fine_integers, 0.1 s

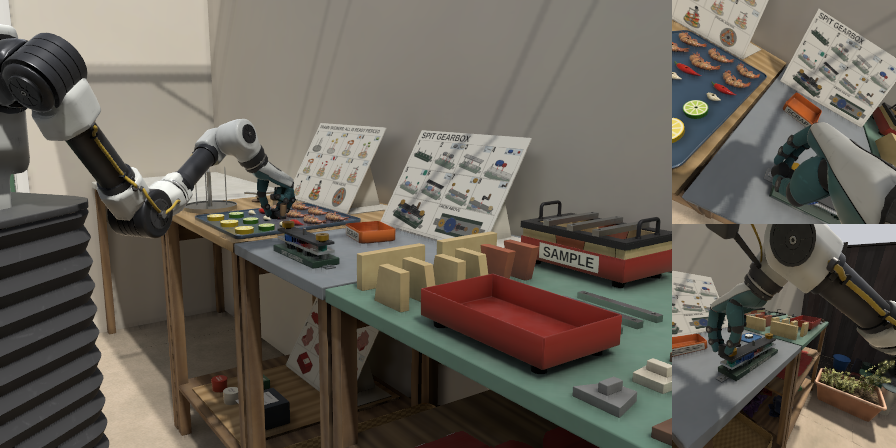R 613 -262 96, 12 14 -98, 79 -61 0, 12, tips 14 34 124, 24 60 125, 7 62 124, -11 43 56, -22 42 51. Base. Camera -785 -1014 386, 90 38 -20, 38 -92 -1
61331,-26182,9611,-27402,-13429,-2585,1155,1371,3408,12378,2368,5972,12507,657,6154,12411,-1052,4312,5557,-2205,4172,5070,0,0,0

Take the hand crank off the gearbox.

63301,-21997,6278,-26779,-13355,-3885,6,1573,5127,11782,2238,5184,12200,596,5223,11972,-1075,4346,5536,-2162,4168,5067,-5,7,4
